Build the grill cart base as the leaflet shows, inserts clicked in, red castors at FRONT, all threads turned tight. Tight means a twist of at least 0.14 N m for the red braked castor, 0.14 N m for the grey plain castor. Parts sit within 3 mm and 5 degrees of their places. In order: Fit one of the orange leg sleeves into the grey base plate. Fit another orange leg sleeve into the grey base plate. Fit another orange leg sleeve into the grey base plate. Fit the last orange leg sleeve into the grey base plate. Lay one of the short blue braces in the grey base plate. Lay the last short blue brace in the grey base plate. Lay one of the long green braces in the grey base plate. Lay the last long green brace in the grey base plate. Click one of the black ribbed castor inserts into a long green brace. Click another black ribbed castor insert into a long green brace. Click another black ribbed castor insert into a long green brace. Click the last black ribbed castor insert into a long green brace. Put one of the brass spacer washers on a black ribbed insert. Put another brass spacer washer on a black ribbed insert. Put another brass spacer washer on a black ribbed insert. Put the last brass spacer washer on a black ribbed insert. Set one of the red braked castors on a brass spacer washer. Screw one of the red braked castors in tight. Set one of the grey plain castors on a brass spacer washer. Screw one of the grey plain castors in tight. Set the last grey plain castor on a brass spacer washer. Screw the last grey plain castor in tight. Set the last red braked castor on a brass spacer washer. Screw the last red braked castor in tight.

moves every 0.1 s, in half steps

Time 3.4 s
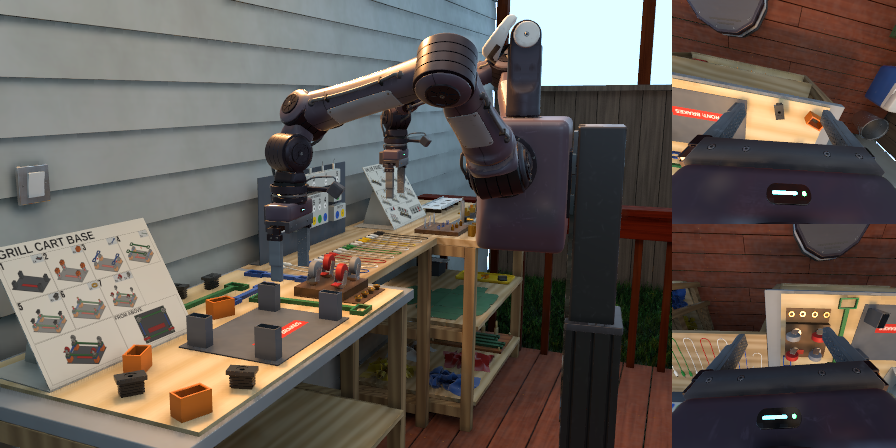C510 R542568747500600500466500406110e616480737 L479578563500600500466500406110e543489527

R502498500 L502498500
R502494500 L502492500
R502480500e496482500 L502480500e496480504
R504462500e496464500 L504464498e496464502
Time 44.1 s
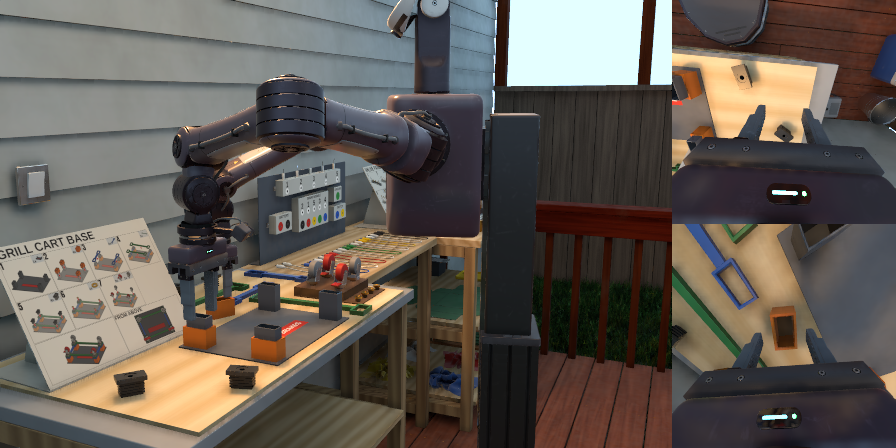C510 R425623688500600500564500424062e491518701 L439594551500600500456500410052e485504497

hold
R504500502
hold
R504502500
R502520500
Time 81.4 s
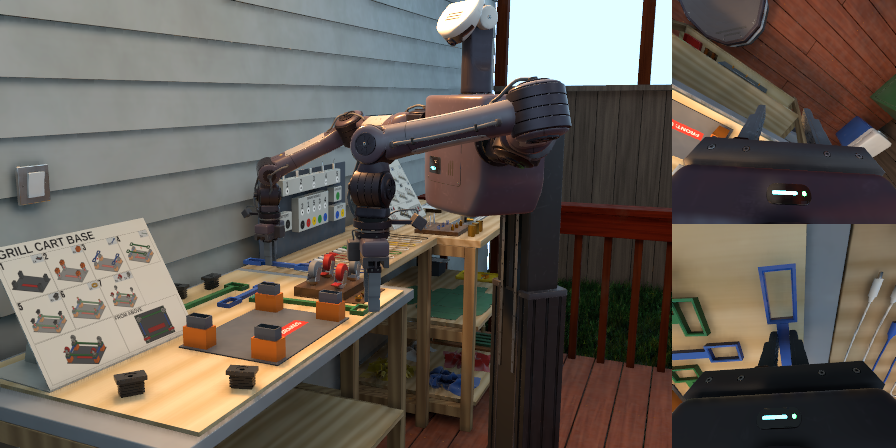C510 R448624785501600500541500591015e514522778 L516594563500600500508500400052e583505539

R510406471
R513418451
R517444427
R520468409
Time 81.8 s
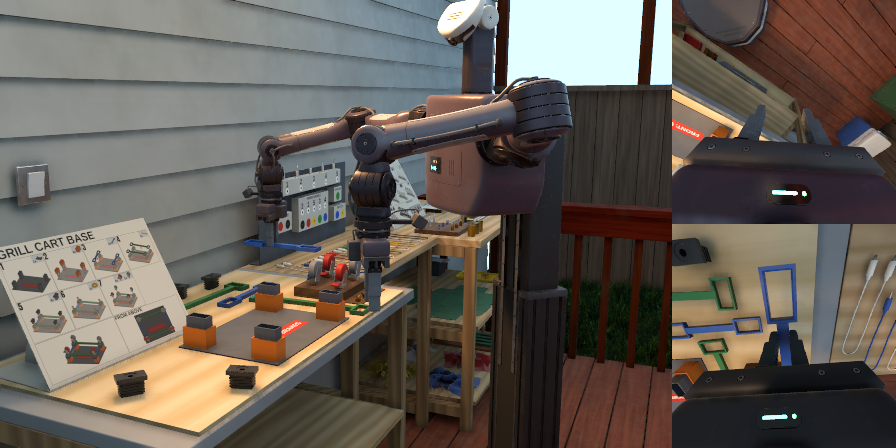C510 R451609772500600500542500591015e521519782 L516594563500600500508500400052e583505539

R521484403
R521494401500502500500
R523498399
R523498401
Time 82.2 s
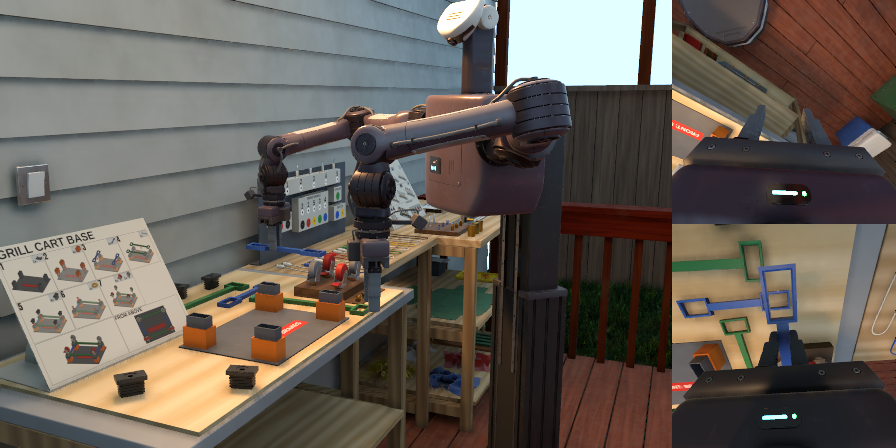C510 R455608750500600501543499590015e520519782 L516594563500600500508500400052e583505539

R523498401e469488478
R523498401
R523498401
R525498401500502500500
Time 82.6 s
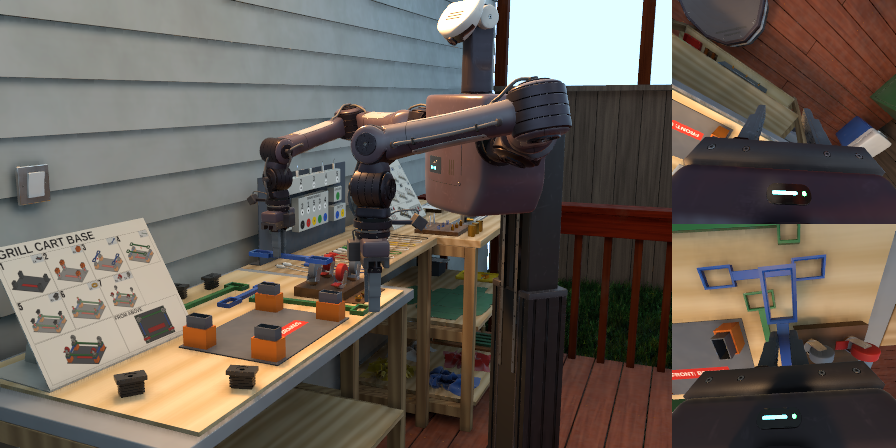C510 R460608728500600501543499590015e513517777 L516594563500600500508500400052e583505539

R521496401
R523498403e451490453
R523498401e451490449
R523500403e452494443
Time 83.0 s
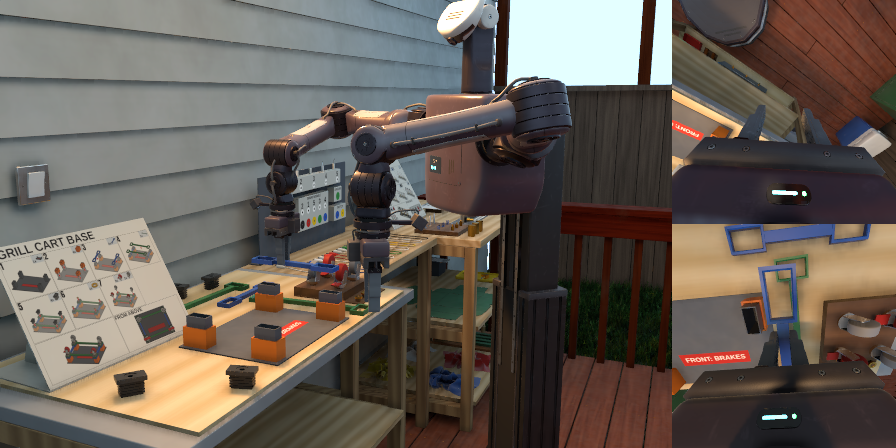C510 R464608709500600501544499590015e503515767 L516594563500600500508500400052e583505539

R520508409e454502441
R517518419498502502500e460506441
R513528449
R507528480500500500500
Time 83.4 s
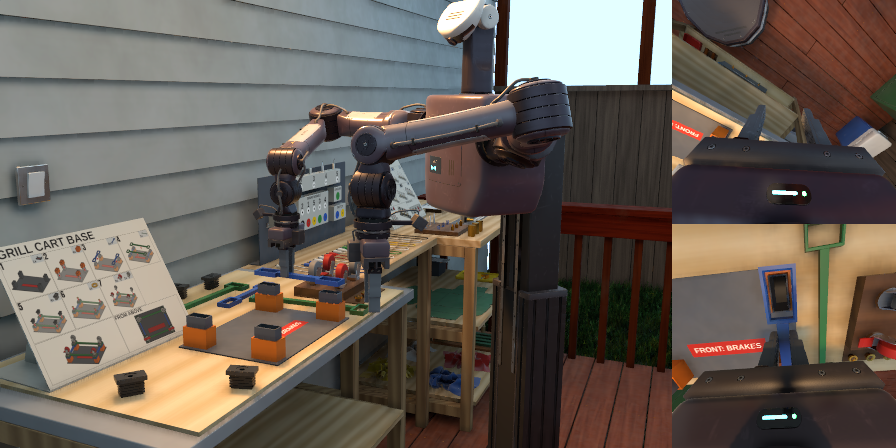C510 R468613691500600501545500590015e494516755 L516594563500600500508500400052e583505539

R502520496
R502510500
hold
hold
R502498500
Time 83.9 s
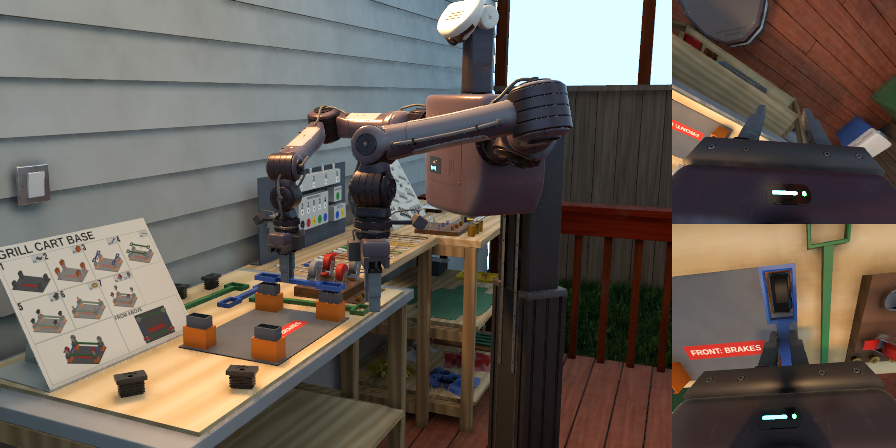C510 R468615691500600501544500590015e494518754 L516594563500600500508500400052e583505539

hold
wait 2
R502500504
R500500506
hold
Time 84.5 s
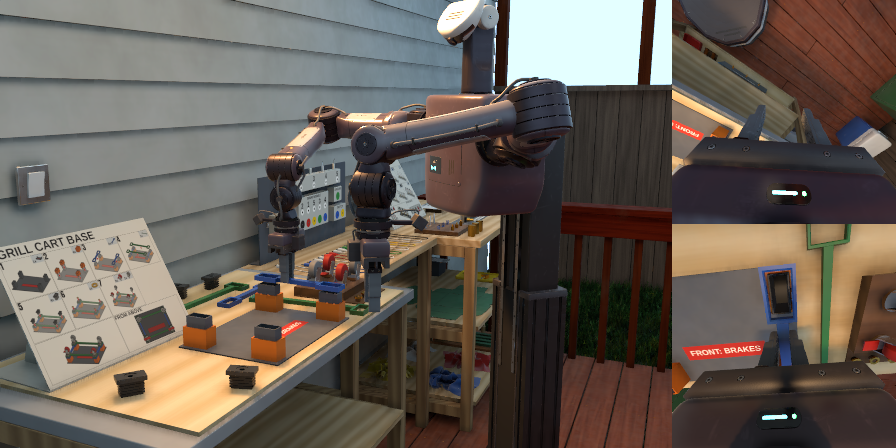C510 R468616691500600501544500590015e494518754 L516594563500600500508500400052e583505539

hold
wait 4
R504500498498498500500
R504504498
R504508498
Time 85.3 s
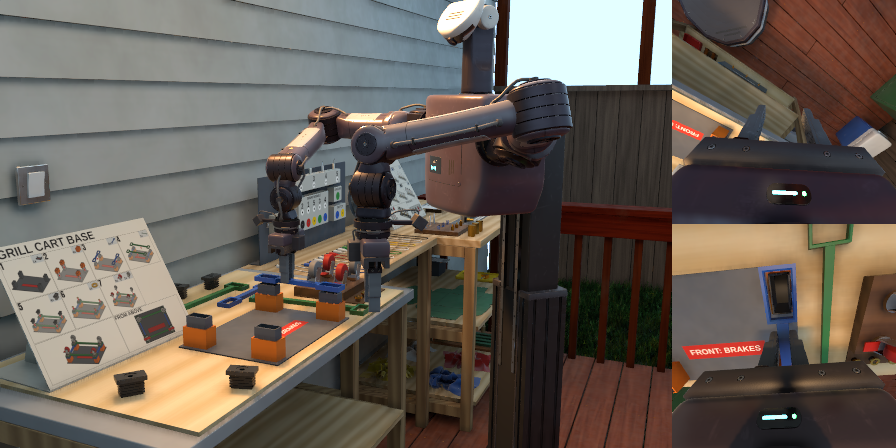C510 R468616691500600500544500590015e494518754 L516594563500600500508500400052e583505539

R502512500
R502516500
R502522502
R502524502
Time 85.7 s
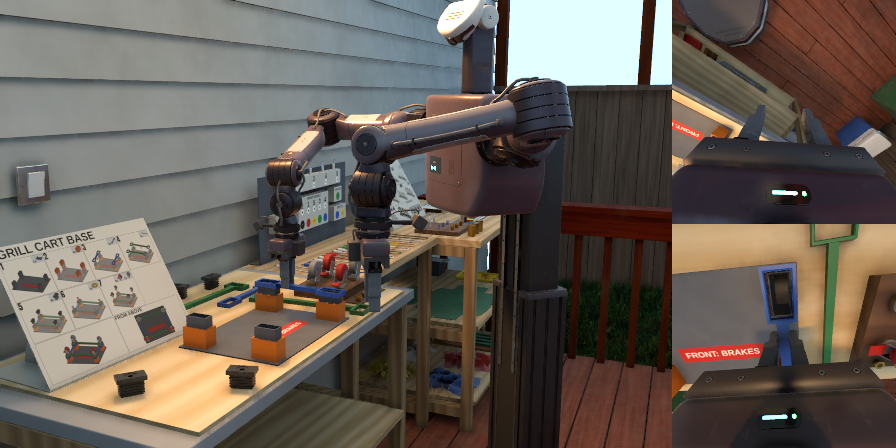C510 R468620691500600500544500590015e493520753 L516594563500600500508500400052e583505539

R502522502500500500515
R502516500
R502508500
hold
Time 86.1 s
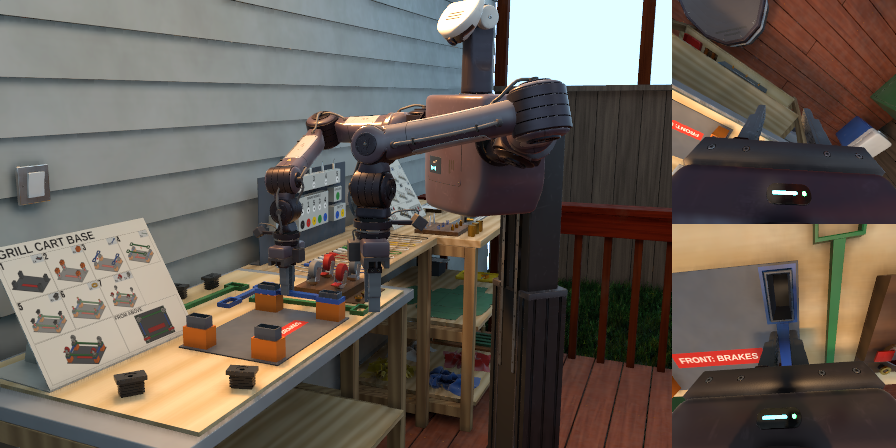C510 R468624691500600500544500590015e493522753 L516594563500600500508500400052e583505539

R502500502500500500500
hold
hold
hold
hold
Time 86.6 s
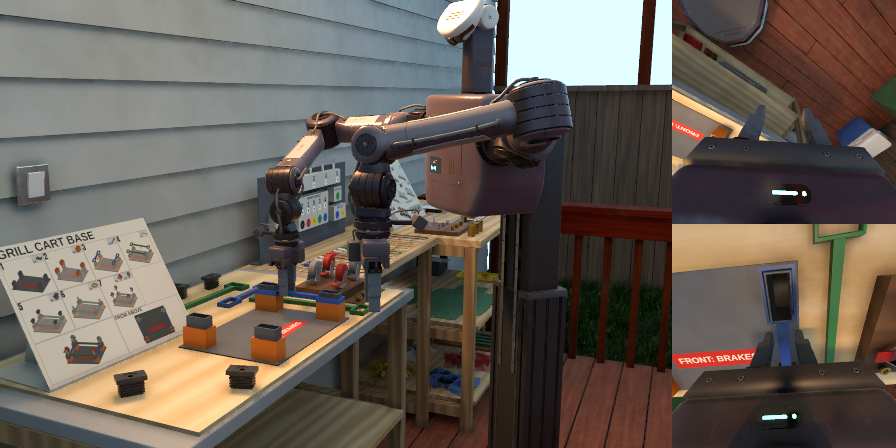C510 R468624691500600500544500590030e493522753 L516594563500600500508500400052e583505539

R502476500
R500450502
R493434516500508500500
R482432533500518500500
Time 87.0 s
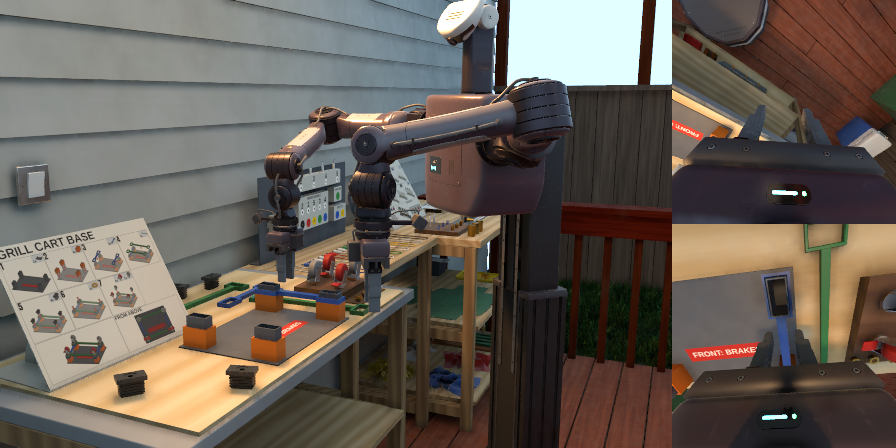C510 R466613693500600500548500588030e494518755 L516594563500600500508500400052e583505539

R471444550500526500500e518470527
R462460562500532500500e518468525
R460470565500534500500e518476523
R460470565500534500500
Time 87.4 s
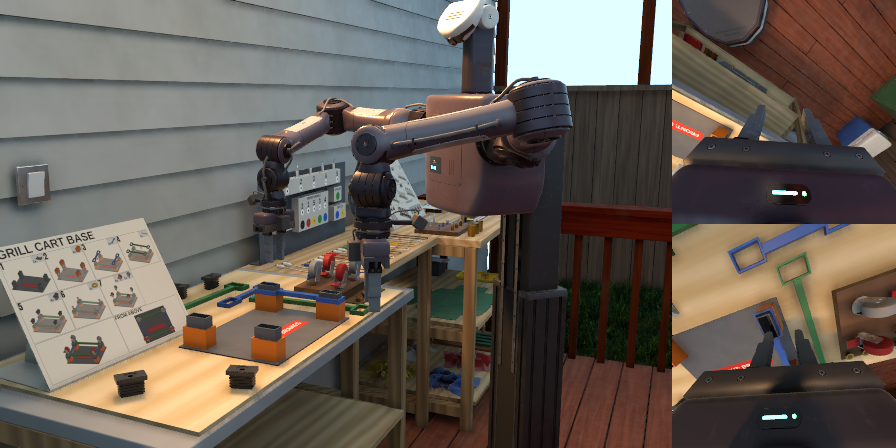C510 R459605705500600500565500576030e499512762 L516594563500600500508500400052e583505539

R460468565500534500500
R460468565500534500500e511482511
R460470565500534500500
R460468563502534500500
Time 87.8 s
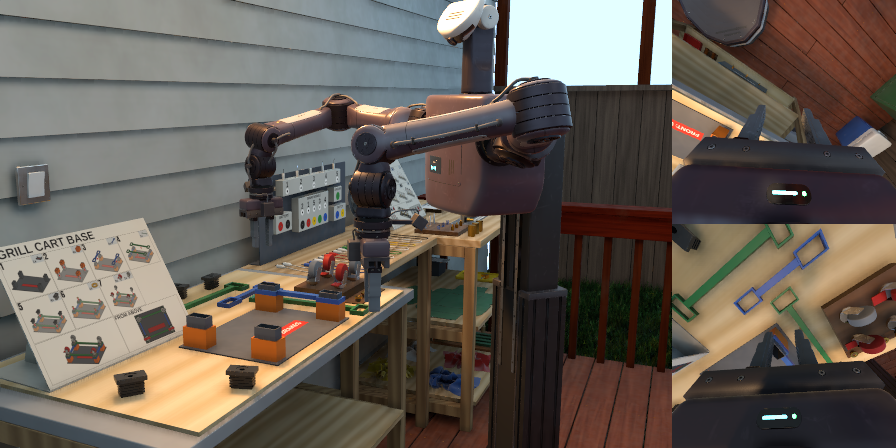C510 R448598721500600499585500553030e503510767 L516594563500600500508500400052e583505539

R462470564502532500500
R464472558500530500500
R473484544500524500500
R484496529502516500500
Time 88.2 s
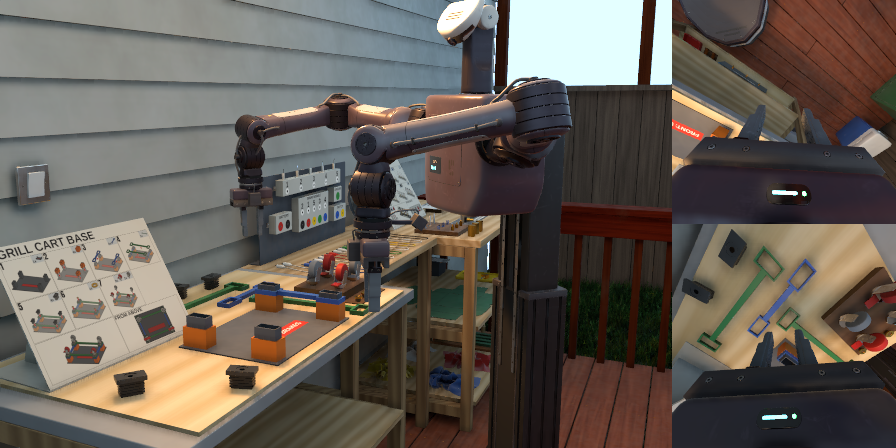C510 R441593733500600499594500535030e504509768 L516594563500600500508500400052e583505539

R493500514
hold
R504498498500500502500
hold
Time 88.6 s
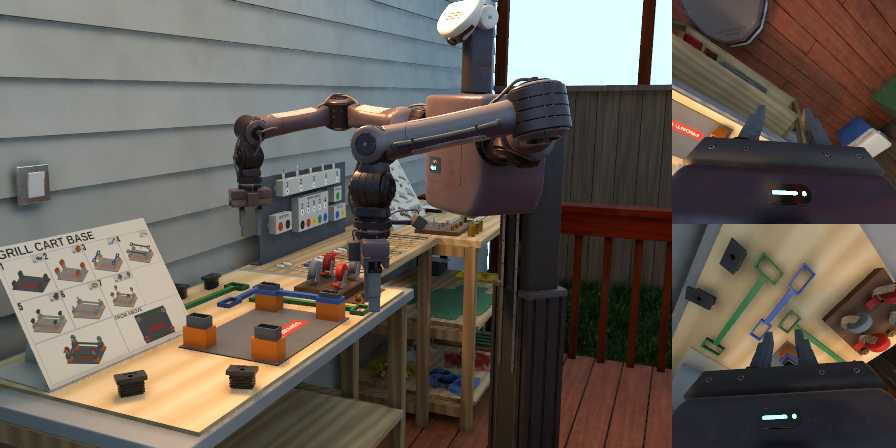C510 R440594734500600500594500533030e504510768 L516594563500600500508500400052e583505539

R502498500
hold
B507506500
B518517500
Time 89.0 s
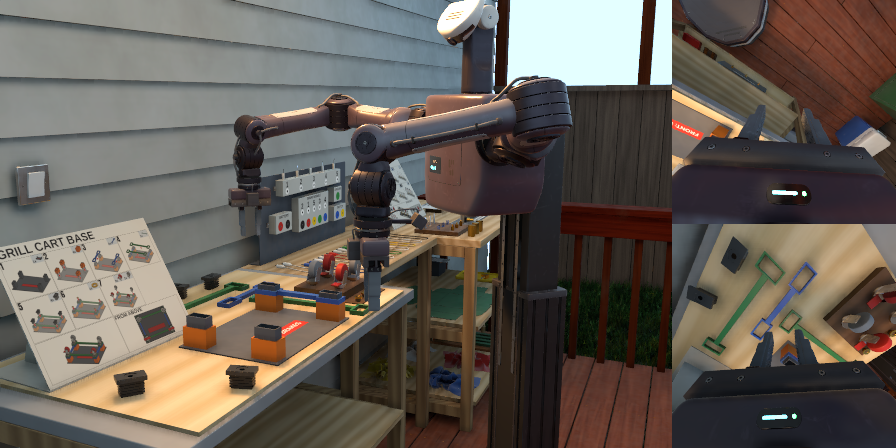C510 R439594733499600499594501533030e503510766 L515593562499600499508499400052e583505538

B528528500
B532532500
B531530501
B523522501
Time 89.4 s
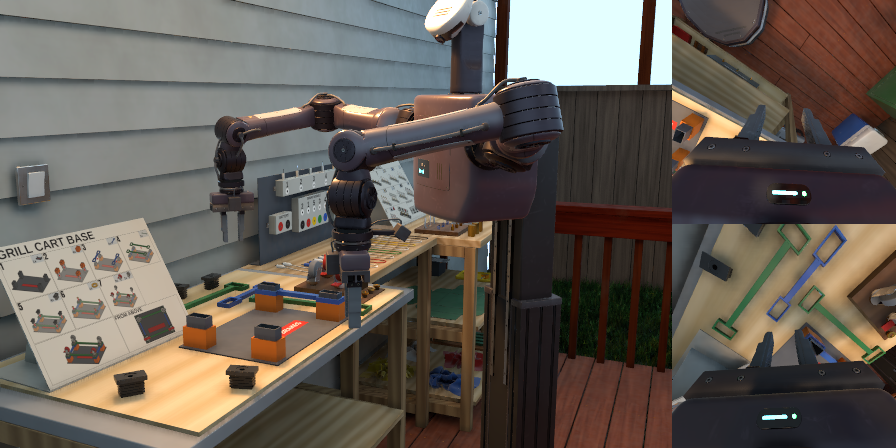C510 R430594714500600500594500533030e495509749 L506595544500600501508501400052e574505522

B511511500
hold
hold
hold
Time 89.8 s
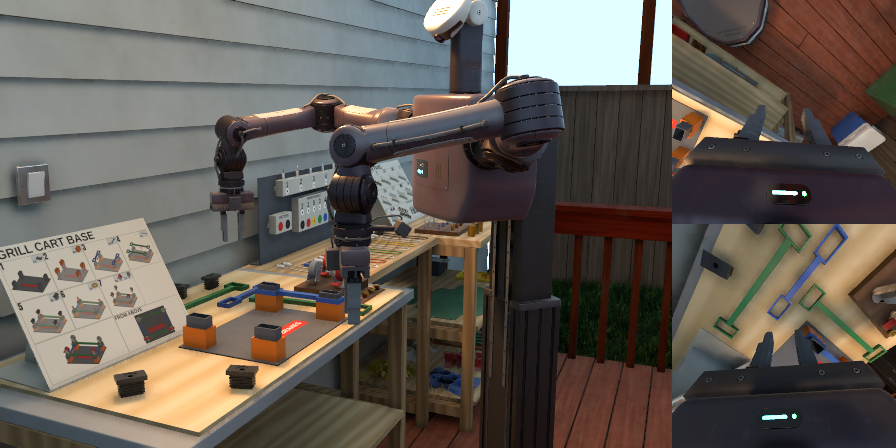C510 R430593714499600499594501533030e494510747 L506593543499600499507500400052e573505518

hold
hold
hold
hold
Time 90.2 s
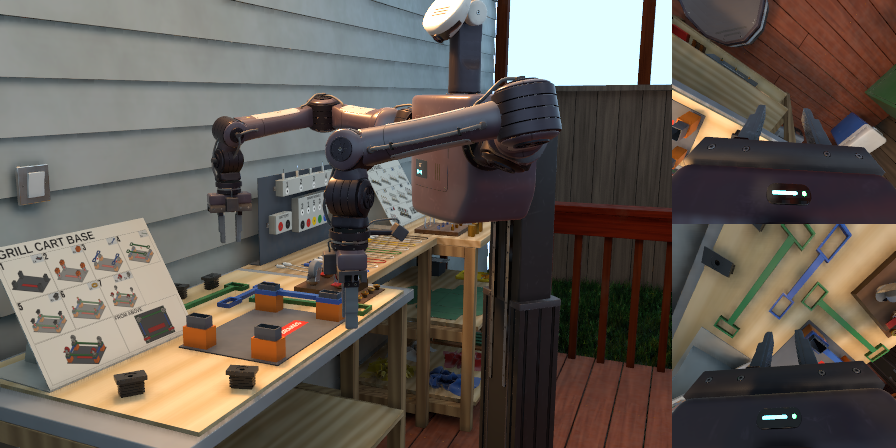C510 R429594712500600500594500533030e493510746 L505594541500600500508500400052e573505518

hold
hold
hold
hold
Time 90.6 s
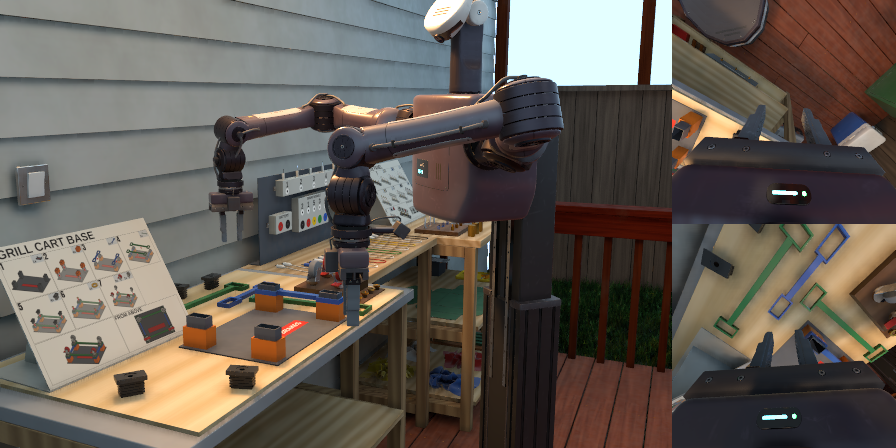C510 R430594713500600500594500533030e494510747 L506594542500600500508500400052e573505518

hold
hold
hold
hold
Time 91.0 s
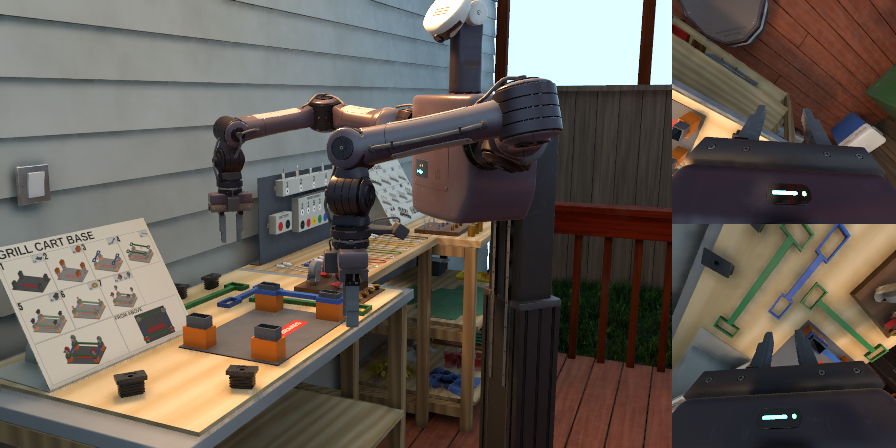C510 R429594712500600500594500533030e494510747 L506594542500600500508500400052e573505518

hold
hold
R502498496
R502498494
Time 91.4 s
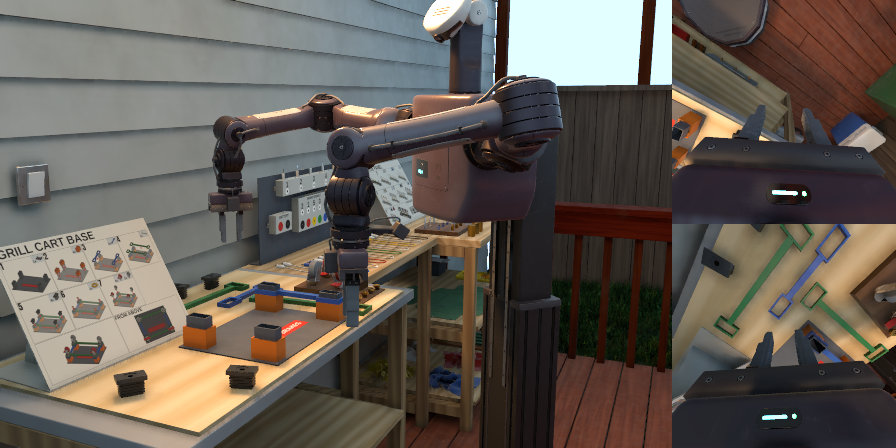C510 R429594712500600500594500533030e493510746 L505594542500600500508500400052e573505518

hold
hold
hold
R505512510500508500500
R510528523500518500500
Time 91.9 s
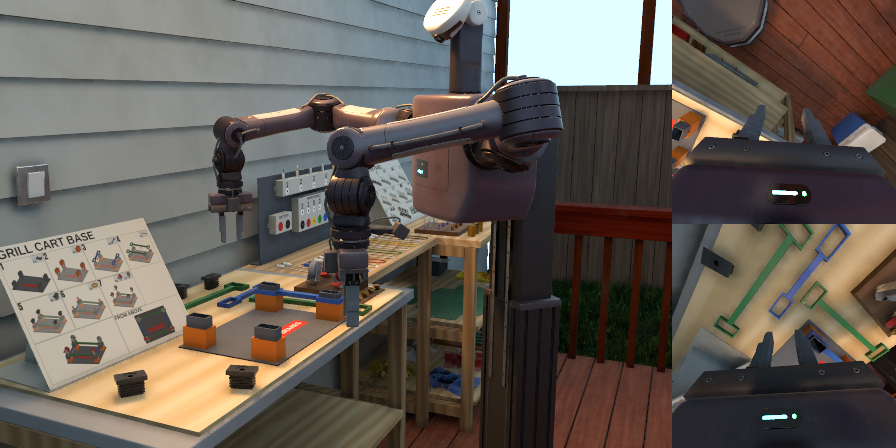C510 R430595712500600500595500531030e494510747 L506594542500600500508500400052e573505518

R516540535500526500500e509512513
R519548541500530500500e513512515
R519552543500534500500
R519554543500534500500
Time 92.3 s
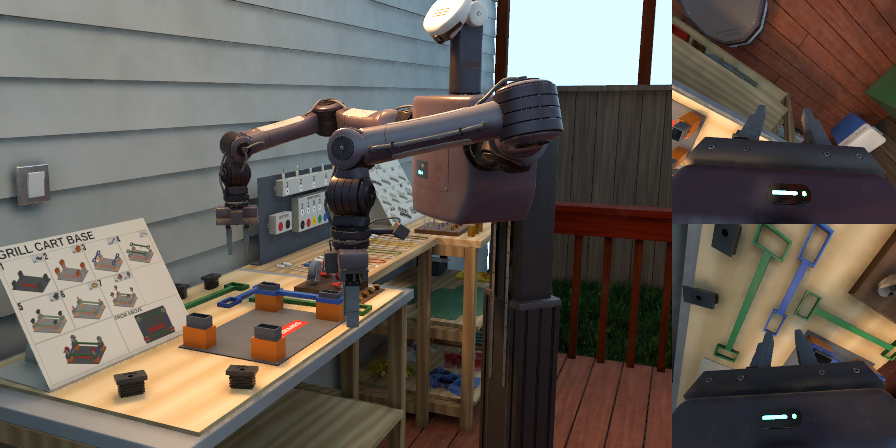C510 R433605721500600500600500509030e497514751 L506594542500600500508500400052e573505518

R519554543500534500500
R519554543500534500500
R519552543500534500500
R519552543500534500500
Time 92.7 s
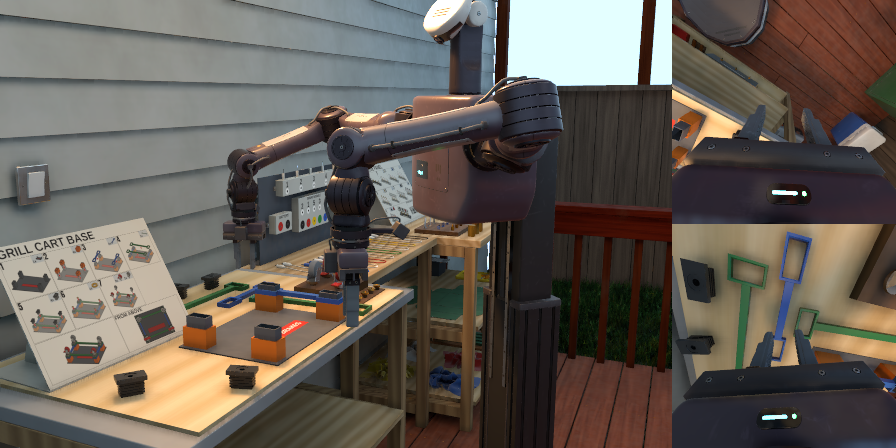C510 R436618731500600500598499482030e500518754 L505594542500600500508500400052e573505518

R519552541500534502500
R517548539502532502500
R514538529500522500500
R509526515500512500500
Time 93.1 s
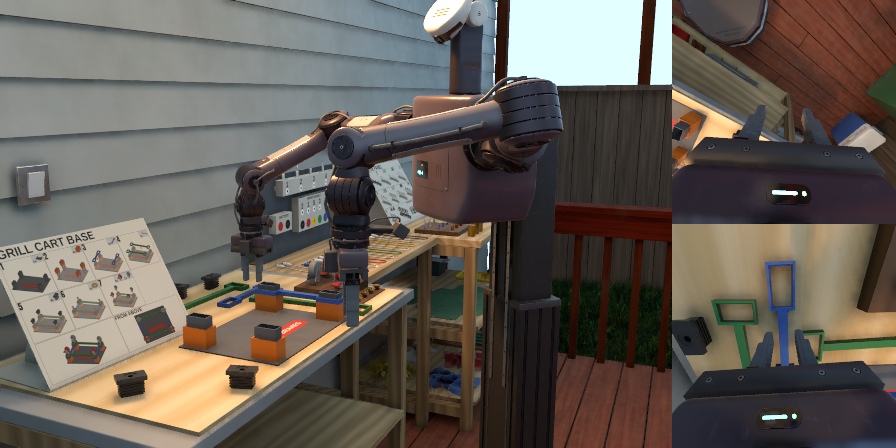C510 R440628739500600500592500462030e502522756 L506594542500600500508500400052e573505518

R506516506500506500500
R504506502500504500500
hold
R502498500
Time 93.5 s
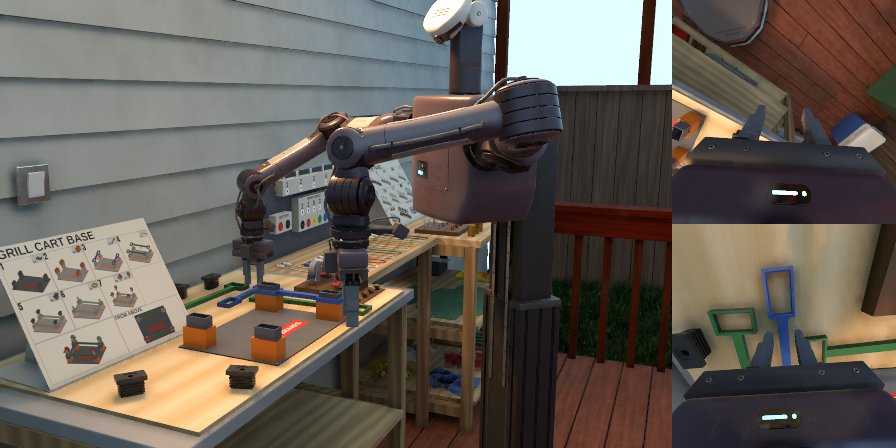C510 R440631741500600500590500457030e502522756 L506594542500600500508500400052e573505518

hold
hold
R502510500
R502522500
R502522500
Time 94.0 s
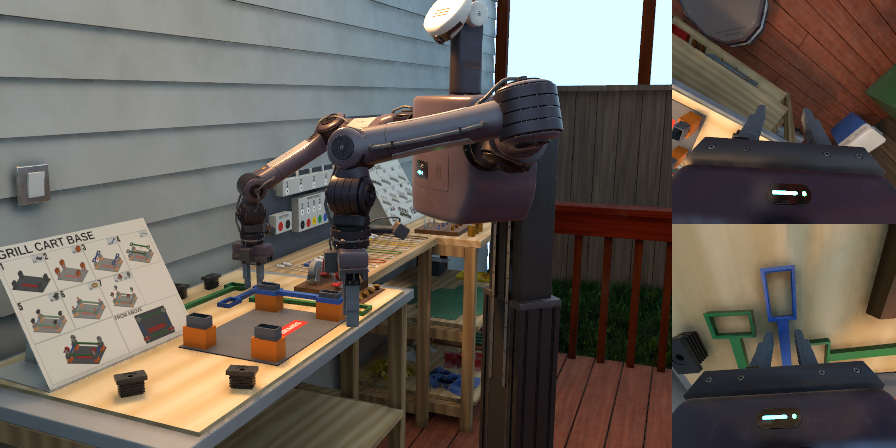C510 R440635741501600500590499457030e501523755 L505594542500600500508500400052e573505518

R502514500502500502479
R502506500
R504504500500500500500
hold
